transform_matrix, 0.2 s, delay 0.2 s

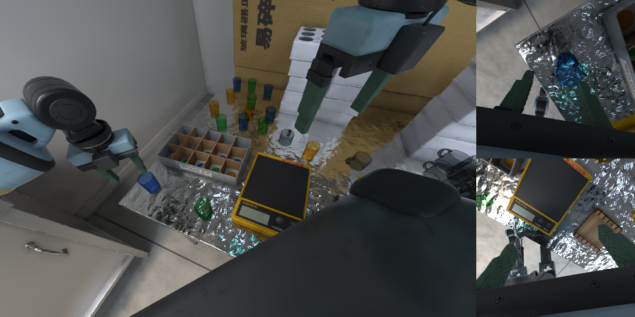R 327 -257 323, 0 0 -100, 0 -100 0, 110. L 538 129 116, 0 1 -100, 3 -100 -1, 58. Base. Head -26 52. Camera 204 -33 474, 56 -27 -79, -43 -90 0
right matrix: 1.000 -0.002 0.000 0.327 -0.002 -1.000 0.000 -0.257 0.000 0.000 -1.000 0.323; gripper: 0.110
left matrix: 1.000 0.029 -0.003 0.538 0.029 -1.000 0.007 0.129 -0.003 -0.007 -1.000 0.116; gripper: 0.058
base: 0.000 0.000 0.000
head: -0.449 0.904

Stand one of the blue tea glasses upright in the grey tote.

left matrix: 1.000 0.017 -0.004 0.538 0.017 -1.000 0.010 0.098 -0.004 -0.010 -1.000 0.104
